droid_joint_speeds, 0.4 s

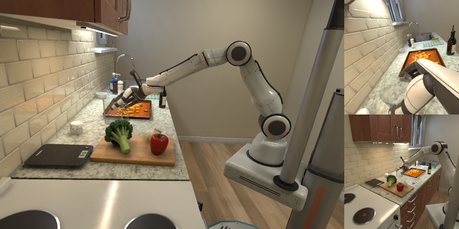R joints -25 30 92 -93 23 157, 831 300 149, 53 55 -64, 72 -70 0, 108, tips 21 2 177, 30 132 178, 6 130 178, -18 127 173, -39 129 154. Torso joints 521. Camera -99 975 483, 58 -75 -32, -77 -63 9

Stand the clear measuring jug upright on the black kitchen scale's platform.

[-0.33, 0.02, -0.29, 0.52, 0.44, -0.61, 0.32, 0.000, 0.000, 0.000, 0.000, 0.000, 0.000, 0.000, 0.000, 0.000, 0.000, 0.000, 0.000, 0.000, 0.000, 0.000, 0.000]
